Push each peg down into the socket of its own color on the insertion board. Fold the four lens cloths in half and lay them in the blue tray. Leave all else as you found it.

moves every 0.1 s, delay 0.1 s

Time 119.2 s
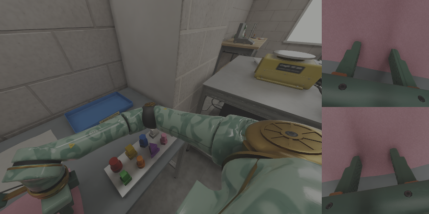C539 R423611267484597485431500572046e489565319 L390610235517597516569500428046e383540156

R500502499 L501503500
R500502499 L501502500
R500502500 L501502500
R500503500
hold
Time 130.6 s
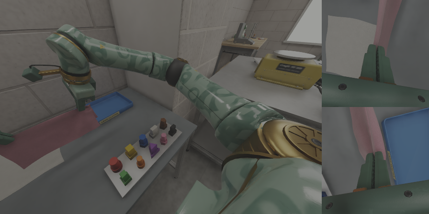C539 R424561328460591507432466565002e512533339 L392561295491592538568534435002e383520202

R505498537505499505500 L506498538506499505500
R505498538505499505500 L506498538506499505500
R505498538505500505500 L506498538505500506500
R505497538505500506500 L507499538505499506500
R505497538505499506500 L507499539506499506500
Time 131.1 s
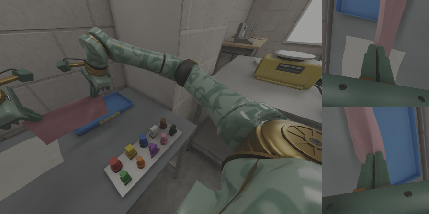C539 R426561348452587514435454561002e521535343 L395560315482587546565545439002e389520218

R505498537505499505500e511509503 L507499538506499505500
R505498533505500504500 L506498533505500505500
R504498528504500504500 L505498528504500505500
R503498521503500503500 L503498521504500504500
R502498515502500502500 L503499515
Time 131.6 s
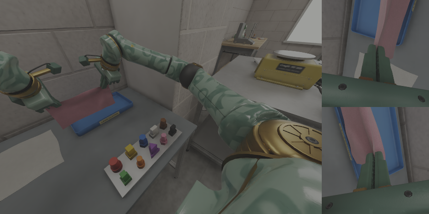C539 R428560367445581520439444556002e526539344 L398560333474581553562556445002e399521234

R501499507 L502499508502500501500
R501499502501500501500
hold
hold
hold
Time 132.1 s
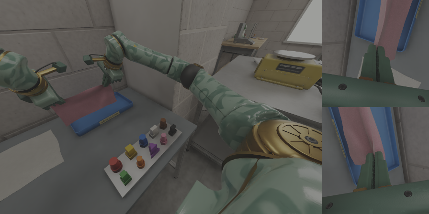C539 R429560369444580521439443555002e527539344 L398560335473580554561557445002e400522235

hold
hold
R500499498
hold
hold
hold
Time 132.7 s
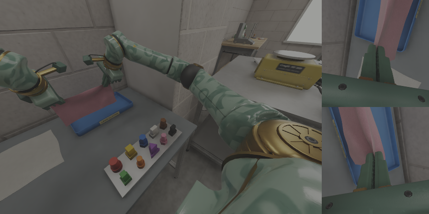C539 R429560369444580521439443555002e527539344 L398560335473580554561557445002e400522235

hold
R500503500e500501501 L500503500e500500501
R499512500e501504504 L499511500e498505502
R499520501e502509506 L499520501499500500500e495511503
R500523501e503513508 L499524500e493515503
R501518500e503514508 L500518500e492513501
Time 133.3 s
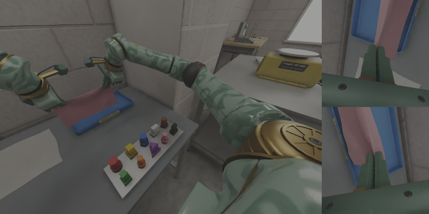C539 R430561368444580521439443555002e529536344 L400562334474580553561557445002e401519234

R502510498e502510506 L502509498e493509500
R502500498e502502503 L502501498501500500500e497501499
Re501497501 L502497498e500498499
hold
R500501499
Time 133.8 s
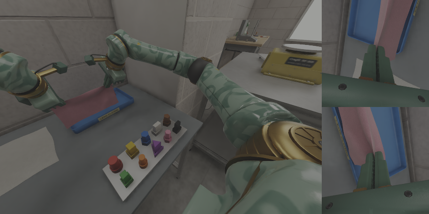C539 R433559365444580521439443555002e533534344 L402559331473580554561557445002e401517232

hold
hold
hold
hold
hold
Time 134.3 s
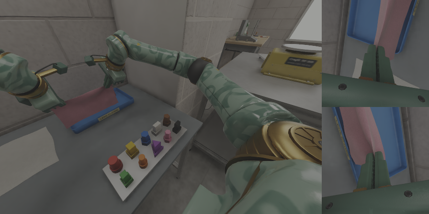C539 R433559365444580521439443555002e533534344 L402559331474580554561557445002e401517232

hold
hold
L500499500
hold
hold
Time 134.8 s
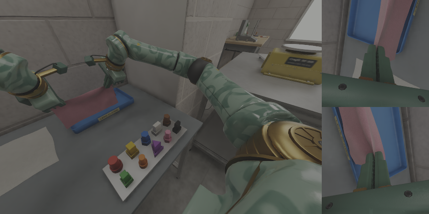C539 R433559365444580521439443555002e533534344 L402559331474580554561557445002e401517232

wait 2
B501500499
B503500497
B506500495
B509501492
B512501489
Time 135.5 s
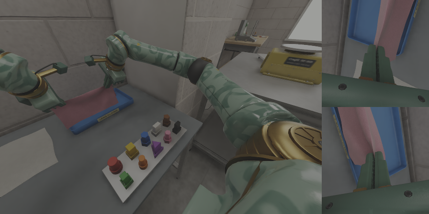C539 R433559365444580521439443555002e533534344 L402559331474580554561557445002e400517233

B514501487
B516501486
B517501485
B517501485
B516501486
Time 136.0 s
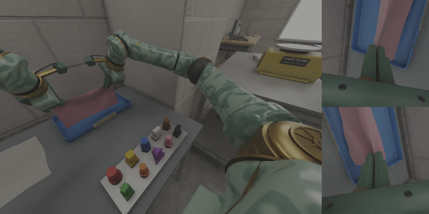C539 R433559365444580521439443555002e533534345 L402559331474580554561557445002e400517233

B515501487
B513501488
B511500490
B508500493
L501499499 B504500496
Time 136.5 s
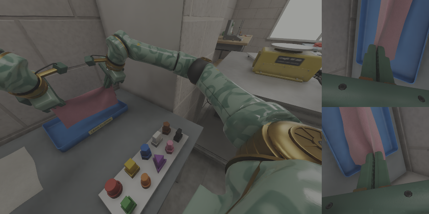C539 R433559365444580521439443555002e533534344 L402559331474580554561557445002e401517232

hold
hold
hold
hold
hold
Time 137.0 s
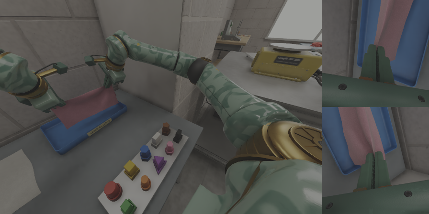C539 R433559365444580521439443555002e533534344 L402559331474580554561557445002e401517232

hold
hold
hold
hold
hold
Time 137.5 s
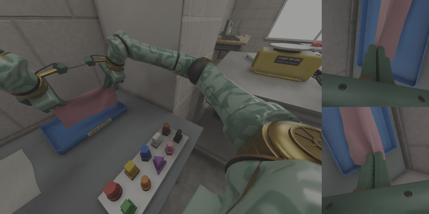C539 R433559365444580521439443555002e533534344 L402559331474580554561557445002e401517232

hold
hold
hold
hold
hold
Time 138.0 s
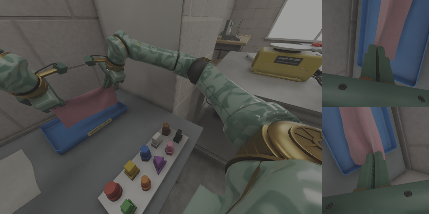C539 R433559365444580521439443555002e533534344 L402559331474580554561557445002e401517232

hold
R496500501 L497500501
R491500503501499501500 L493500502501499501500
R486501506502498502500 L488501504502498502500
R483501507502498503500 L486501505502498503500
R481501508502497503500 L485502506502498503500
